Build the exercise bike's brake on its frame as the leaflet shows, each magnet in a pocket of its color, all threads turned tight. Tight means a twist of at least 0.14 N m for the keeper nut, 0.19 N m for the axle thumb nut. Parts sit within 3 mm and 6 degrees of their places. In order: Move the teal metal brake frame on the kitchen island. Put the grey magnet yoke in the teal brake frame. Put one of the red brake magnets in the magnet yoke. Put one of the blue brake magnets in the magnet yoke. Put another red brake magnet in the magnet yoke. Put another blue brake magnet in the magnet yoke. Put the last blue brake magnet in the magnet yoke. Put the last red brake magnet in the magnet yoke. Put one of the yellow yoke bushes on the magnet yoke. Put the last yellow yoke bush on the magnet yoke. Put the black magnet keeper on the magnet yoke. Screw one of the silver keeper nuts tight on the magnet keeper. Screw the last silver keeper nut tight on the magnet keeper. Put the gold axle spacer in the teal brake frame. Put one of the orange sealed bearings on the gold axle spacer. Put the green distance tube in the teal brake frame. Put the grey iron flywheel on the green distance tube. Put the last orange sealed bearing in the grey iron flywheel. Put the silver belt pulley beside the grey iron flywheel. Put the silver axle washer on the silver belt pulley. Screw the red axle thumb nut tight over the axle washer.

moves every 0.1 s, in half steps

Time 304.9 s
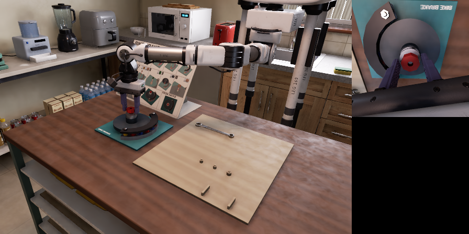C528 R458615477500600500407500536044e549555474

hold
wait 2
R500484500
R500464500
R500434500
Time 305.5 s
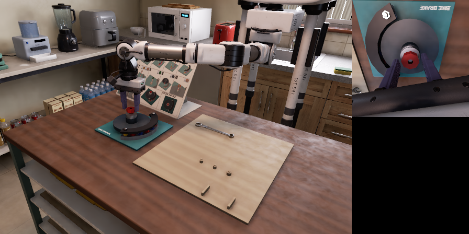C528 R458611477500600500407500537044e549554474

R500410500
R500394500
R500398500
R500422500
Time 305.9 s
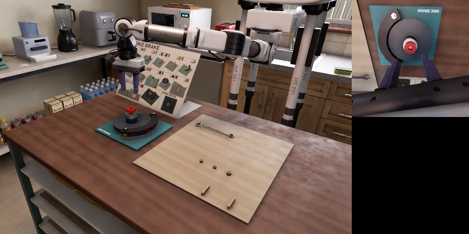C528 R458593477500600500407500537044e548544477

R500452500
R500480500
R500494500
hold
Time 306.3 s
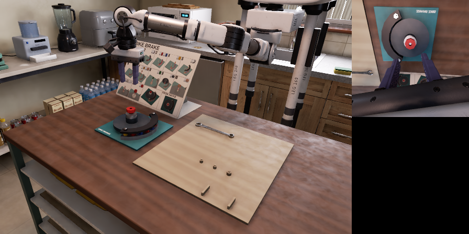C528 R458584477500600500407500537044e547542479

hold
hold
hold
hold
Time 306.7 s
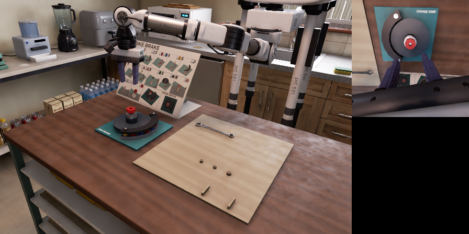C528 R458584477500600500407500537044e547542479

hold
hold
hold
hold
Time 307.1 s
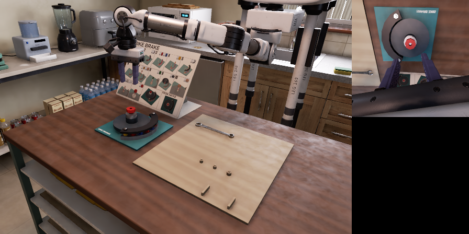C528 R458584477500600500407500537044e547542479

done
